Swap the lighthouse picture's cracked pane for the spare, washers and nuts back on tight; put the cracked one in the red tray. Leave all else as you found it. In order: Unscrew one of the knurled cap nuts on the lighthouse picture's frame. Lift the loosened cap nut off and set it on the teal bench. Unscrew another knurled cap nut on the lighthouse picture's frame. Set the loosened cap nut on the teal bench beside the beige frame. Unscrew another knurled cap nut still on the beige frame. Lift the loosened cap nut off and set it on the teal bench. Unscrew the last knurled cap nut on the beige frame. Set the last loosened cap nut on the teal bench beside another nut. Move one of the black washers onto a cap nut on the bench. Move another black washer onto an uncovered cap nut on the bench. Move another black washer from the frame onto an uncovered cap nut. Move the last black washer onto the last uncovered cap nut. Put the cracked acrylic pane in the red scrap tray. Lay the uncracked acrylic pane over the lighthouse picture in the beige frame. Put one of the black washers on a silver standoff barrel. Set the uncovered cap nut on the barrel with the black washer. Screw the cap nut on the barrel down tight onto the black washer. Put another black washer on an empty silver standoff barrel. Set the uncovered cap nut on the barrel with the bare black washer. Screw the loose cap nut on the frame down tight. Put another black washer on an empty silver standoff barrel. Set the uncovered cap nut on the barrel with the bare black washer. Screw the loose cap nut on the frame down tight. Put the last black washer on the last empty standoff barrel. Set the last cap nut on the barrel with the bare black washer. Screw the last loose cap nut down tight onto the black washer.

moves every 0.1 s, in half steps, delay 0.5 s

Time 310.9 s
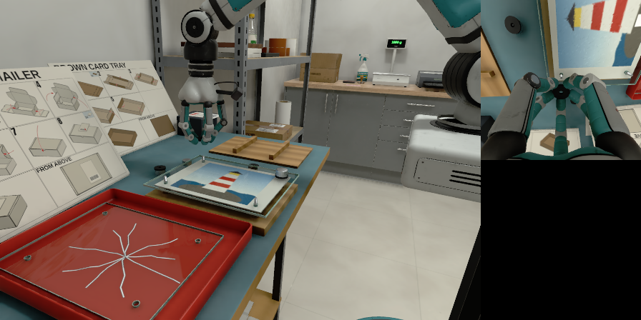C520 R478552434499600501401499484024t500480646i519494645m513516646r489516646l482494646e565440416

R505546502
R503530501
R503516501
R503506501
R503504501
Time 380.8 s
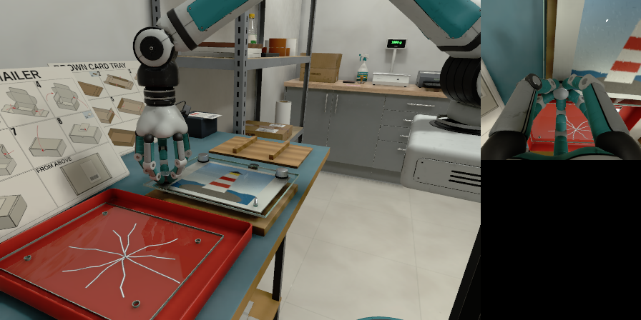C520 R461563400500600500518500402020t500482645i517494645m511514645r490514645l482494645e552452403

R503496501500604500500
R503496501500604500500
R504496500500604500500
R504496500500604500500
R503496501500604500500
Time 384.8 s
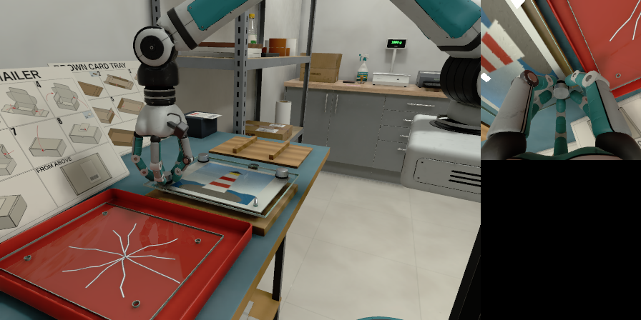C520 R461562400500600500403500526035t500475646i524492646m515521646r485520647l476492646e552452403

R503498501500396500500
R503498501500396500500
R503496501500398500500
R503496501500398500500
R503496501500396500500
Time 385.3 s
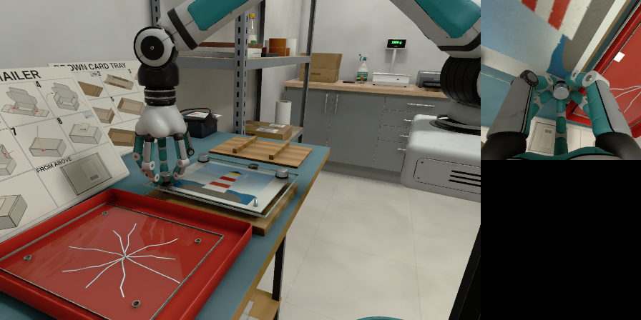C520 R461562400500600500424500435035t500475646i524492646m515521646r485521647l476492646e552452403

R503498501500396500500
R502498499500398500500
R502498499500398500500
R503498501498398501500
R503498501498424501500t500503500i497501500m498497500r502497500l503501500
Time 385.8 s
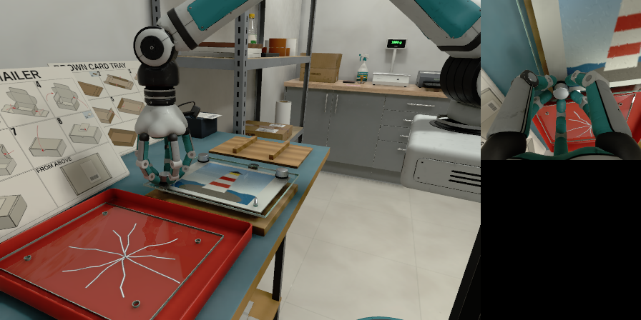C520 R461562400500600500512500401035t500475646i524492646m515521646r485521647l476492646e552452403

R503496501t500505500i496501500m498496500r503496500l504501500
R503496501501494502500m498496500r503496500l504501500
Rt500505500i496502500m497496500r503496500l504501500
R503498501500500500500t500503500i496502500r502497500l503501500
Rt500503499i496502498m497497498r503496498l504501498
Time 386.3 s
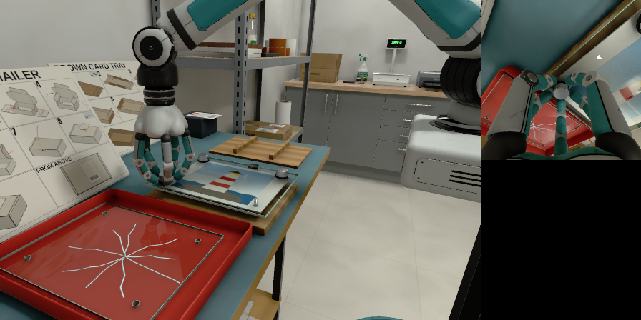C520 R461563400500600500589500454035t500475646i524492646m515521646r485521647l476492646e552452403

Rt500505497i493502496m495493496r505492495l508503496
R503498501500528500500t500506496i492502495m494492495r506491494l509503495
R503496501500570500500m495493495
R503496501500596500500i493503496
R503496501500602500500t500506497i492503496m494493495r506491495l510502495
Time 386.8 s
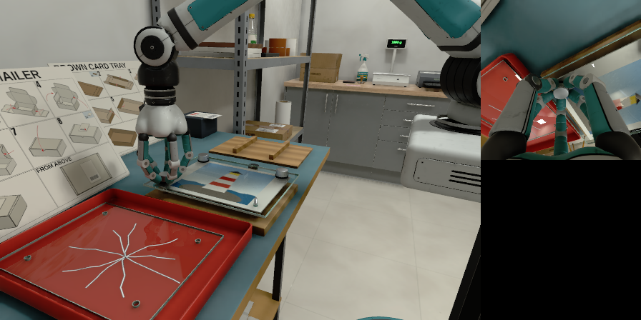C520 R461562400500600500595500468023t500481647i519494646m512516647r488516647l481494647e552452403

R503496501500604500500t500508496i490504494m492491494r507490493l512503493
R503496501500604500500i489504494m492491493r507489493l513503493
R503496501500604500500
R503494501500604500500
R503494501500604500500m492491494
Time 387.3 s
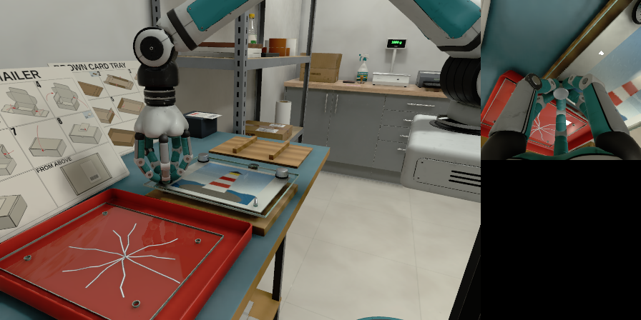C520 R461563400500600500572500430020t500482645i518494645m511514645r490515646l482495646e552452403

R503494501500604500500
R503494501500604500500
R503494501500602500500
R503496501500602500500
R504496500500604500500
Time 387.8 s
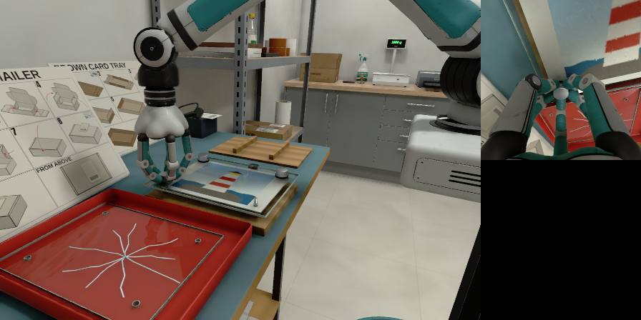C520 R461563400500600500482500402020t500482645i518494645m511514645r490515646l483495645e552452403

R504494500500604500500
R503494501500604500500
R503496501500604500500
R503494501500604500500i489505494l512502494
R503494501500604500500
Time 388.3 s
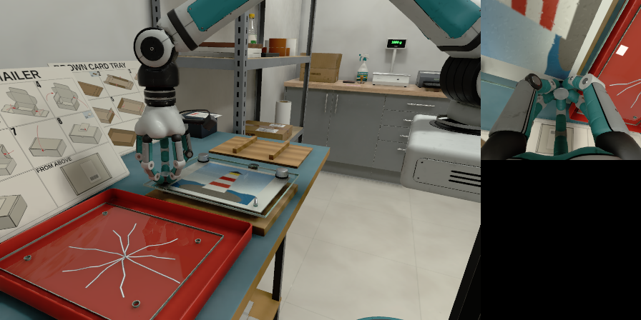C520 R461563400500600500408500460020t500482645i518494645m511514645r490515646l483495645e552452403

R503496501500604500500
R503494501501604502500
R503494501501604502500
R503496501500602500500
R503494501500602500500
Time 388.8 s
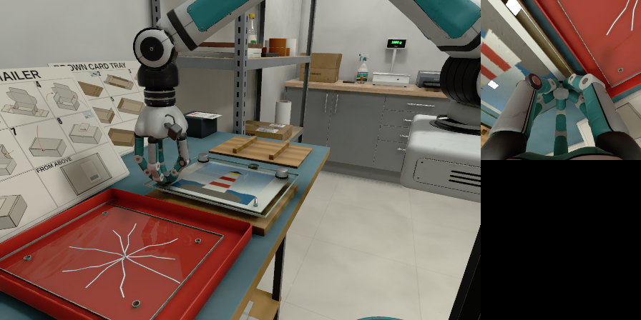C520 R461563400500600500416500555020t500482645i518494645m511514645r490515646l483495645e552452403

R503494501500604500500
R503494501501604502500
R503494501501604502500
R503494501500604500500
R503496501500596500500t500506497i492503496m494494495r506492495l510502495
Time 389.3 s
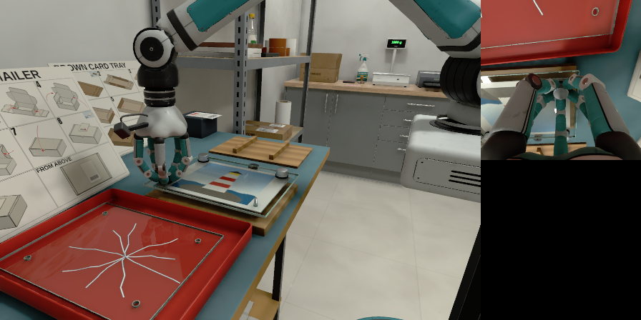C520 R461563400501600500499500600020t500482645i518494645m511514645r489514646l483494645e552452403

R503494501501558502500t500502499i497501499m498498499r502497499l503501499
Rt500499500i501500500m501500500r500501500l499500500
R503496501500502500500
R503496501500492500500t500499499m500500499r500500499
R503496501500454500500i501500499m500501499r499500499l500499499
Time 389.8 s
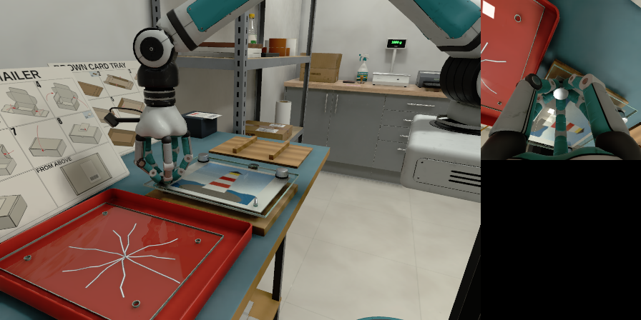C520 R461563400501600500583500556020t500482645i518494645m511514645r489514646l483494645e552452403

R502496499500416500500t500497500i503499500m501503500r498502500l498499500
R502498499500400500500t500497500m502503500r498503500l497499500
R504500500500398500500
R504498500500398500500t500498500r499502500
R503496501500396500500t500498501i501499501m501501501l498500501
